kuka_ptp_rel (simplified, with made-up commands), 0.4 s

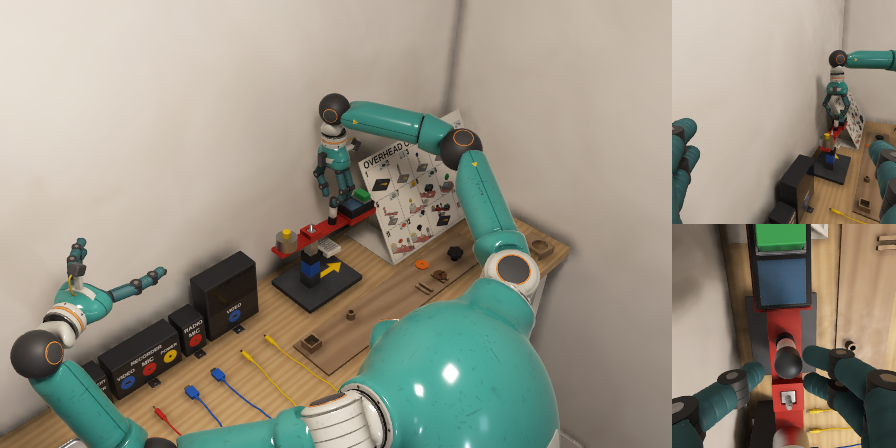R joints 113 60 -91 67 -67 95 30, 558 -268 257, -3 3 -100, -100 1 3, 29, tips 0 -24 145, 12 22 147, -12 22 146. L joints 56 49 39 93 103 -97 62, 467 343 469, 50 -87 -7, -87 -49 -11, 126, tips 0 75 145, 12 -74 147, -12 -74 147. Torso joints 476. Base. Camera -445 738 1297, 55 -56 -62, -70 -71 2

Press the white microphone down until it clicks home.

R: PTP_REL {A1 1.74, A2 4.20, A3 0.82, A4 6.65, A5 0.77, A6 1.17, A7 3.20}
R: GRIP(29.1)
